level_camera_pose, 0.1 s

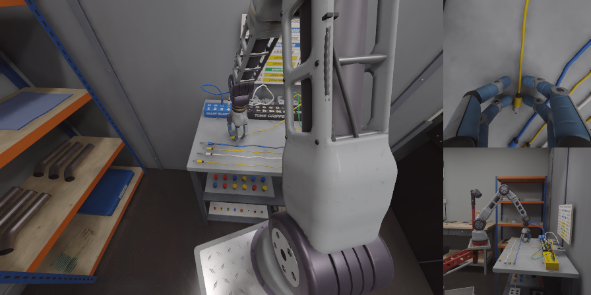R 74 487 528, 2 100 2, 44 1 -90, 18, tips 18 -18 146, 18 16 146, -18 17 145, -18 -17 145. Camera 501, 0 74 68, 100 0 0
R518622382502600502544501410018t500500500i500500500m500500500r500500500

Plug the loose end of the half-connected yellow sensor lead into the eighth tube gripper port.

R519623382503600502544501410018t500502501i500499501m500501502r500500502
